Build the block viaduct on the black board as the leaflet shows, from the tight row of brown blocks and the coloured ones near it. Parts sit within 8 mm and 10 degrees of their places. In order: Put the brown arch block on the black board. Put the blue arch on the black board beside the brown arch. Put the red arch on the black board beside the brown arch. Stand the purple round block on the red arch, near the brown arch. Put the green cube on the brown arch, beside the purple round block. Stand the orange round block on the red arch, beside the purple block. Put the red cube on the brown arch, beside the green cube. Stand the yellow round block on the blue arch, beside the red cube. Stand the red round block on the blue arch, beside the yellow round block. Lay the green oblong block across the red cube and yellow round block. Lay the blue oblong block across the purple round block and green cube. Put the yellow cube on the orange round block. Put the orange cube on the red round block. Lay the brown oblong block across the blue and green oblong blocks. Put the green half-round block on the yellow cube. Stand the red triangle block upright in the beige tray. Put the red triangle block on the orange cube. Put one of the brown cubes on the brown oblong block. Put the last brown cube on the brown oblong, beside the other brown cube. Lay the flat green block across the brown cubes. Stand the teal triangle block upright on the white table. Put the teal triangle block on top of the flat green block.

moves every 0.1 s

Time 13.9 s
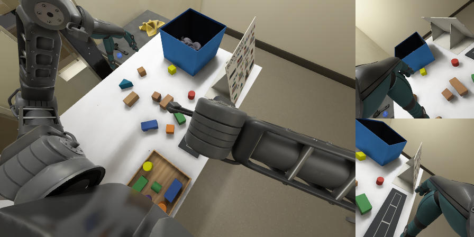C568 R526591286500600499562501578096t515488623i521606624m504606625r487607622e590540221 L449581349499600500438500421096t515512623i521394624m504394625r487393622e374593301 E538568

hold
E510495
E534483
E567465
E599449
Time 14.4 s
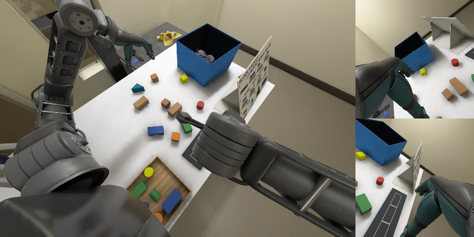C564 R530595282499600499570501571096t515488623i521606624m504606625r487607622e587544210 L460586352499600500430500428096t515512623i521394624m504394625r487393622e380598312 E548563

E620437
E627434
E617439
E591453
E556471
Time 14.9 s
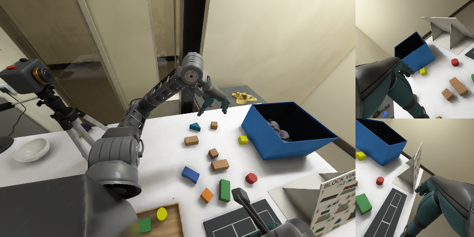C546 R555599251499600500598501518096t515488623i521606624m504606625r487607622e560548160 L537589349500600501402500481096t515512623i521394624m504394625r487393622e449602362 E583545

hold
hold
hold
hold
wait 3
R500497500 L500497500
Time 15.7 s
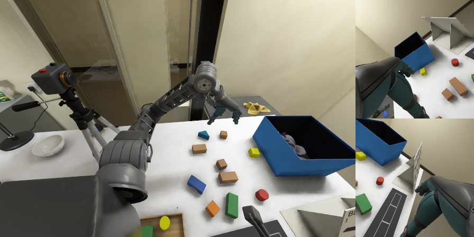C543 R555599245499600500600501508096t515488623i521606624m504606625r487607622e552548154 L548590344500600501400500491096t515512623i521394624m504394625r487393622e462602366 E586543

R500492500e500492500 L500492500e500492500
R500487500e500486500 L500487500e499486499
R500482500e500481500 L500482500e499482499
R500478500e500479500 L500478500e501479500
R500473500e499476500 L500473500e502474502
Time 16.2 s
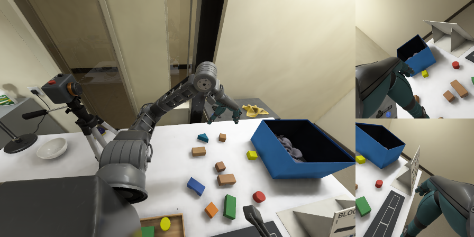C543 R554599242499600500600501506096t515488623i521606624m504606625r487607622e549550151 L549590341500600501400500493096t515512623i521394624m504394625r487393622e463604365 E586543

R500476500e499478500 L500476500e501476501
R500478500e500479500 L500478500e500478501
R500479500e500480500 L500479500e500479500
R500481500e500480500 L500481500e500481500
R500483500e500481500 L500483500e500483499
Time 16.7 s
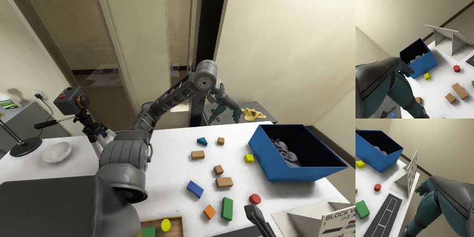C543 R556600245499600500600501508096t515488623i521606624m504606625r487607622e551551154 L549590344500600501400500492096t515512623i521394624m504394625r487393622e463604367 E586543

R500481500e500481500 L500481500e500481500
R500480500e500481500 L500480500e500480500
R500480500e500480500 L501480500e500480500
R500480500e500479500 L500480500e500480500
R500481500e500480500 L500481500e500481500
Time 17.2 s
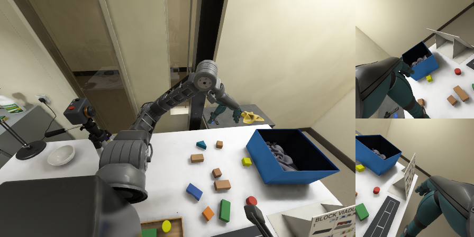C543 R560599247499600500600501508096t515488623i521606624m504606625r487607622e556549156 L554589346500600501400500492096t515512623i521394624m504394625r487393622e468602369 E586543

R500481500e500481500 L500481500e500481500
R500481500e500481500 L500481500e500481500
R500481500e500481500 L500480500e500481500
R500481500e500481500 L500481500e500481500
R500482500e500482500 L500482500e499482500
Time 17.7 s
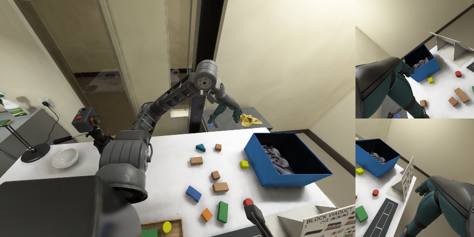C543 R557597244499600500600501507096t515488623i521606624m504606625r487607622e552548153 L550587343500600501400500492096t515512623i521394624m504394625r487393622e465601366 E586543

R500482500e500482500 L500483500e499482500
R500483500e500482500 L500483500e500483499
R500487500e501483500 L500486500e499486498
R500492500e501489500 L500492500e498491498
hold
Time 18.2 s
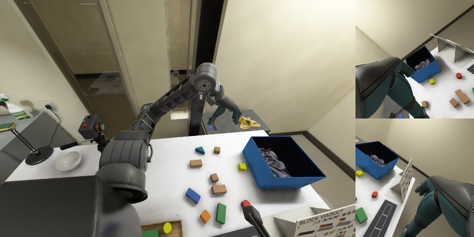C544 R554602239499600500600501507096t515488623i521606624m504606625r487607622e549551148 L548593338500600501400500493096t515512623i521394624m504394625r487393622e462605361 E586543

hold
hold
hold
hold
E496501
E480508
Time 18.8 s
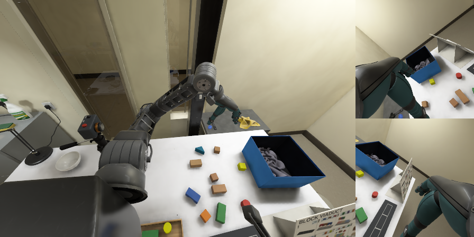C544 R554602239499600500600501507096t515488623i521606624m504606625r487607622e549551148 L548593338500600501400500492096t515512623i521394624m504394625r487393622e462605361 E585543

E452518
E419530
E389542
E367550
E355555
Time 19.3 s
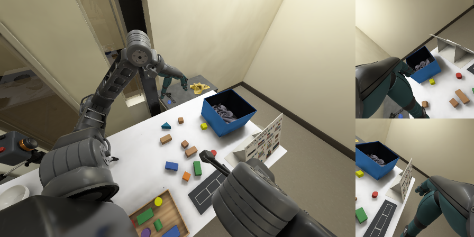C553 R543595268499600499586501550096t515488623i521606624m504606625r487607622e579545184 L494586354499600500414500449096t515512623i521394624m504394625r487393622e406598337 E560553

E354554
E366550
E389542
E420530
hold
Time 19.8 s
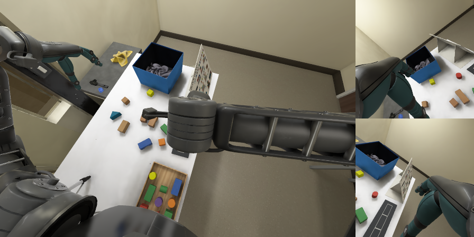C568 R509592291500600499536501593096t515488623i521606624m504606625r487607622e589541248 L417582328499600500465500407096t515512623i521394624m504394625r487393622e359595260 E520568

hold
hold
hold
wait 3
R500499500 L500499500
R500494500e500493500 L500493500e500494500
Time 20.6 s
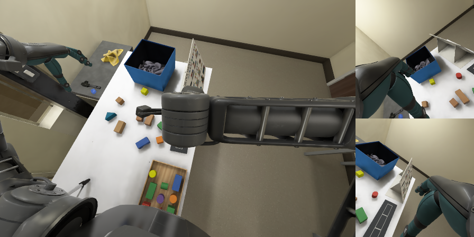C569 R505592292500600499529501596096t515488623i521606624m504606625r487607622e588541255 L410582322499600500471500404096t515512623i521394624m504394625r487393622e358594250 E517569

R500485500e500485500 L500485500e500485500
R500479500e500480500 L500479501e500479500
R500477500e500478500 L500477500e500478501
R500479500e500479500 L500479500e500479500
R500485500e500483500 L500485500e501484498
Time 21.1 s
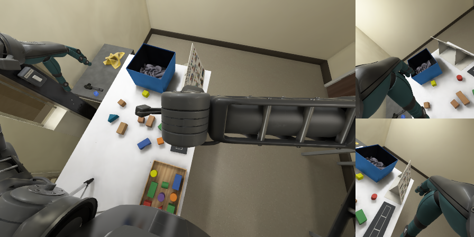C568 R507590292500600499528501596096t515488623i521606624m504606625r487607622e590540255 L412581321499600500472500404096t515512623i521394624m504394625r487393622e360593249 E517569

R500494500
hold
hold
hold
hold
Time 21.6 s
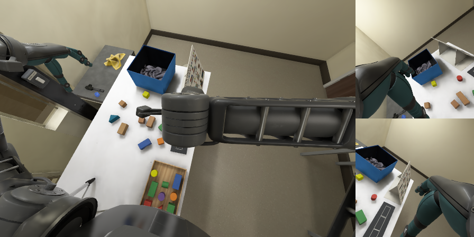C568 R508591296500600499529501596096t515488623i521606624m504606625r487607622e591540259 L413582326499600500472500404096t515512623i521394624m504394625r487393622e361594253 E517569

L500499500 B500500499
B500500492
B500500480
B500500465
B500500452
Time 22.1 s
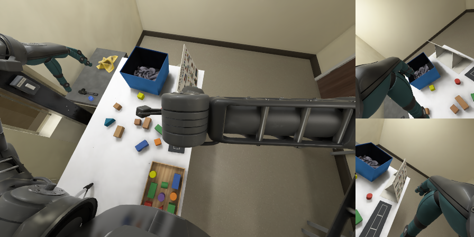C569 R509593292500600499531501595096t515488623i521606624m504606625r487607622e590542255 L415583324499600500469500405096t515512623i521394624m504394625r487393622e360596250 E517569

B500500442
B500500434
B500500429
B500500428
B500500430
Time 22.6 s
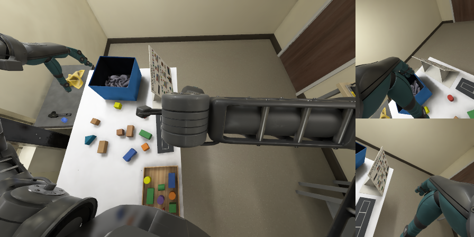C569 R504595294500600499532501595096t515488623i521606624m504606625r487607622e585544257 L411585326499600500469499405096t515512623i521394624m504394625r487393622e355597252 E517569

B500500435
B500500442
B500500452
B500500465
B500500479
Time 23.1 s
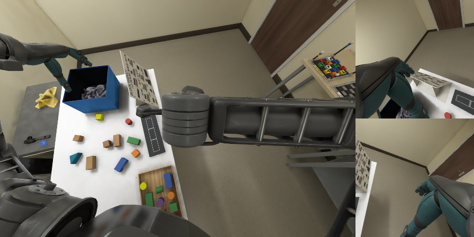C568 R507592295500600499530501596096t515488623i521606624m504606625r487607622e590541258 L413582325499600500471499404096t515512623i521394624m504394625r487393622e360594253 E517569

B499502493
B495509500
B487520502
B479532501
B474542501
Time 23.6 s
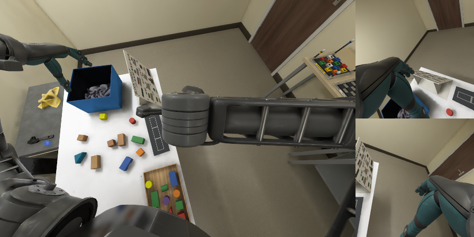C569 R505593292500600499529501596096t515488623i521606624m504606625r487607622e588543256 L411584322499600500472500404096t515512623i521394624m504394625r487393622e358596250 E517569

B470548500
B469549500
R500500499 B471547501
B475540501
B481530501
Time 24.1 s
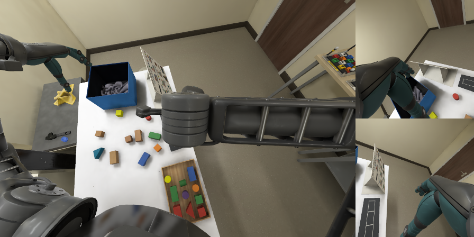C569 R506593287500600499529501596096t515488623i521606624m504606625r487607622e590542250 L411583316499600500472500404096t515512623i521394624m504394625r487393622e360596244 E517569

B489518500
hold
hold
hold
hold
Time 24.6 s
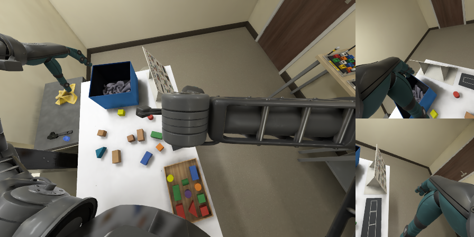C568 R502591299500600499531501595096t515488623i521606624m504606625r487607622e584540260 L408581330499600500470500405096t515512623i521394624m504394625r487393622e354593259 E517569

hold
hold
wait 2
Li501500500r500513502
Li502500500m501500500r501546492
Lm502500500r502561468
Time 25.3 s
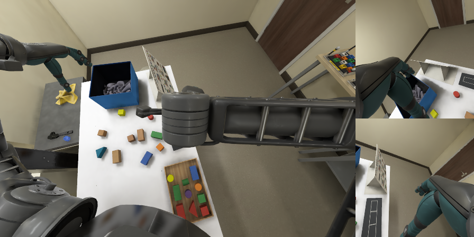C568 R502591299500600499531501595096t515488623i521606624m504606625r487607622e585540260 L408581330499600500470500405096t515512623i522395624m504394625r488411623e354593259 E517569

Li502500500m502500500r502550450
Lr502522457
hold
Lr501502492
Lt500498501i500503501m500502500r500499495
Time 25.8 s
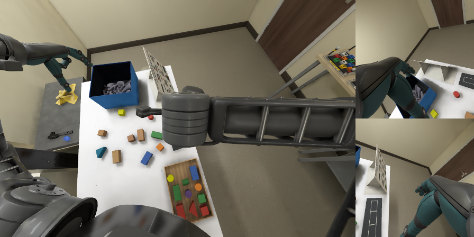C568 R502591299500600499531501595096t515488623i521606624m504606625r487607622e585540260 L408581330499600500470500405096t515512623i524395624m506394625r490461570e354593259 E517569

L501507499500502500500t500488501i500515501m500512500r500499496
L503516498500504500500
L505529495500507500500t500487501i500511500m500512500
L505541494500510500500t500488500i500510500m500512500
L506548492500512500500t500489500i500504500m500512500
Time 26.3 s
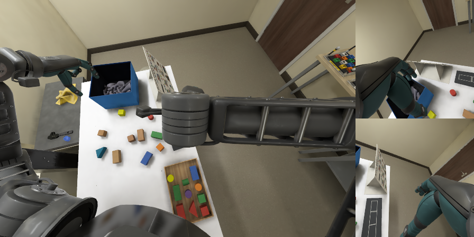C568 R502591299500600499531501595096t515488623i521606624m504606625r487607622e585540260 L410593328499600500460500408071t515496625i524412626m506409625r490460566e358604254 E517569

L507550492500512500500t500496500i500504500m500505500
L507550492500512500500i500499500
L507550492500512500500t500488499i499507499m500505499r500500499
L507550493500512499500t500499500i500500499m500501500r500500499
L506550493500512499500t501483498i499509499m500510498r500500498e509512470
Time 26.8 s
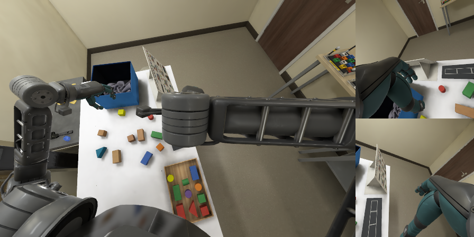C568 R502591299500600499531501595096t515488623i521606624m504606625r487607622e585540260 L413621324500600500440499420052t515485624i523419625m506418625r490460565e365619237 E517569

L506549492501512500500t500504500i500499500m500499500r500500501
L506549492501512500500r500500501
L507550493500512500500
L507550493500512500500
L507550492500513500500
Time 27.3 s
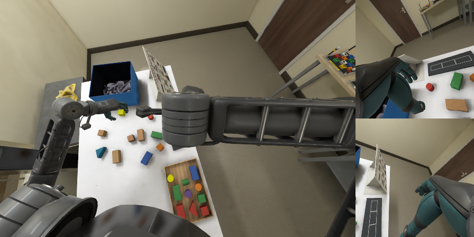C568 R502591299500600499531501595096t515488623i521606624m504606625r487607622e585540260 L416646320499600500424500435055t515488624i523418625m506418625r490460566e369622225 E517569

L507550492500513500500
L506550493500512500500
L506549493500512500500
L507549493501512499500
L507550493501512499500
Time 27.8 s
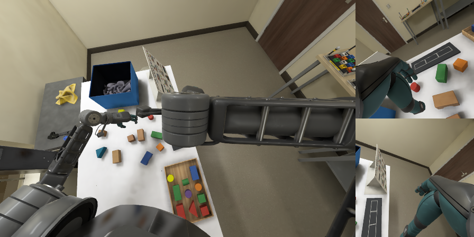C568 R502591299500600499531501595096t515488623i521606624m504606625r487607622e585540260 L420676315500600500410500457056t515489624i523418625m506418625r490460566e371624223 E517569

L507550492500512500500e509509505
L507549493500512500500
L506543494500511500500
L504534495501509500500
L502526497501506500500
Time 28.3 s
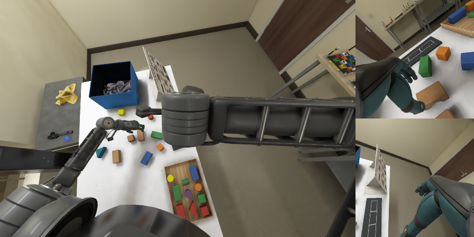C568 R502591299500600499531501595096t515488623i521606624m504606625r487607622e585540260 L423701312500600500403500477056t515489624i523418625m506418625r490460566e376629227 E517569

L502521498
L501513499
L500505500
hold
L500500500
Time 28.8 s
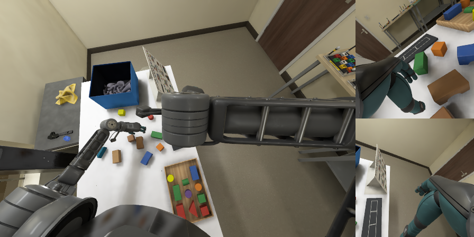C568 R502591299500600499531501595096t515488623i521606624m504606625r487607622e585540260 L424707311500600500402500479056t515489624i523418625m506418625r490460566e378630228 E517569

hold
Lt500502500i500498500m500498500
L500499493t500503500i500497500
L500497483
L500496470500501501500t500501500
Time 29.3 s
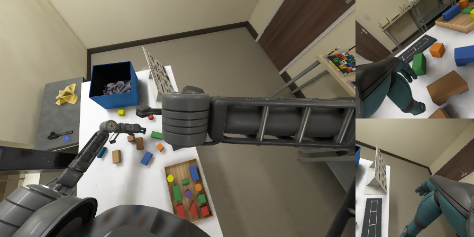C568 R502591299500600499531501595096t515488623i521606624m504606625r487607622e585540260 L424706308500600500402500479060t515491624i523415625m506416625r490460566e377629225 E517569

L501495461499502501500
L501499465
L500506478
L500506490
L500503497
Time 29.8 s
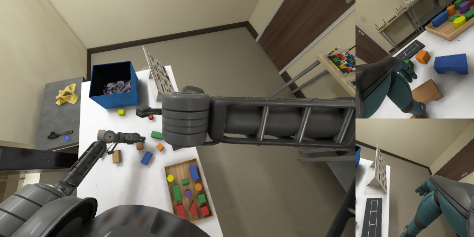C568 R502591299500600499531501595096t515488623i521606624m504606625r487607622e585540260 L424707293499600500402499481061t515491624i523415625m506416625r490460566e374625214 E517569

hold
L500500500
hold
hold
L500506500
L500512500e507505501
